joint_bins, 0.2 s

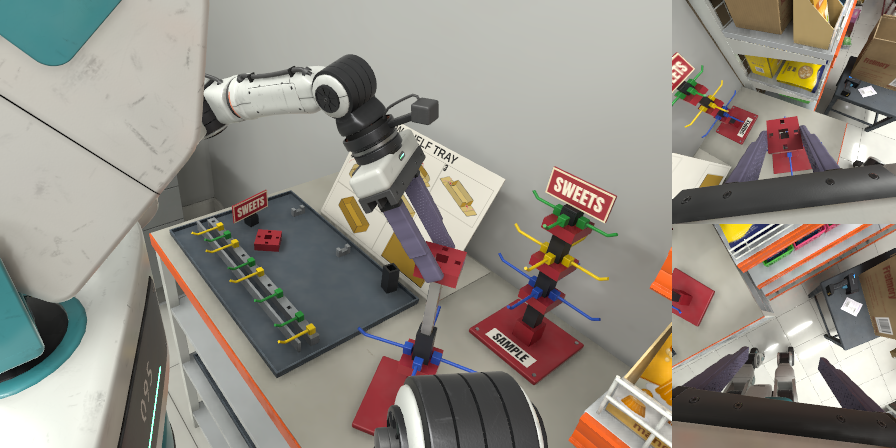R joints 103 40 -78 123 -71 101 -84, 334 -133 276, 0 0 -100, -17 -98 0, 128. L joints 101 71 -75 119 95 -76 18, 481 240 333, 48 -31 -82, -54 -84 0, 58. Torso joints 387. Base. Camera 239 -263 763, 16 80 -58, 99 -17 4

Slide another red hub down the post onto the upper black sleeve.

128 128 128 128 128 128 128 255 126 129 127 130 126 130 128 95 128 128 128 128
